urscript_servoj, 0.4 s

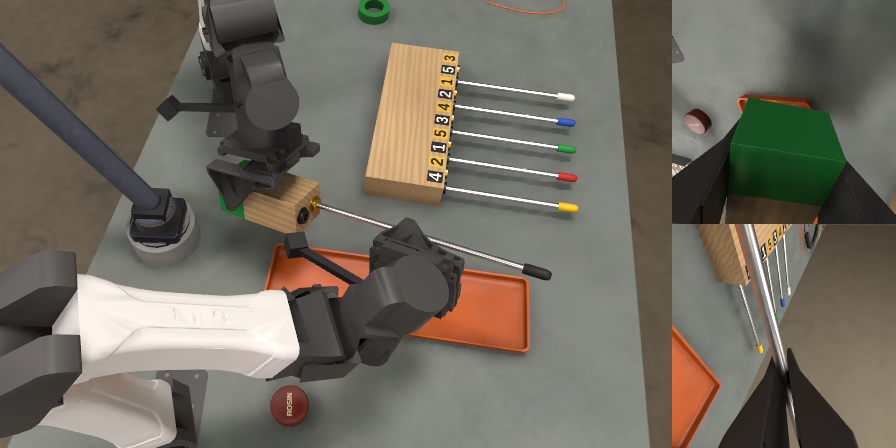R joints 18 -14 141 -13 51 60, 345 -63 164, 47 82 -32, -4 39 92, 7. L joints 68 -9 115 51 85 43, 131 9 121, 7 -40 -91, 45 83 -33, 60. Camera 270 -436 781, -2 52 -85, 100 4 1
servoj([0.3153, -0.2416, 2.4678, -0.2280, 0.8866, 1.0559]) # right
rq_move(232) # right
servoj([1.1837, -0.1606, 2.0129, 0.8821, 1.4858, 0.7478]) # left
rq_move(52) # left

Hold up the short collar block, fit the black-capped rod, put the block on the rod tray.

servoj([0.3258, -0.2465, 2.4775, -0.2294, 0.8876, 1.0669]) # right
rq_move(255) # right
servoj([1.1830, -0.1590, 2.0115, 0.8703, 1.4925, 0.7448]) # left
rq_move(86) # left
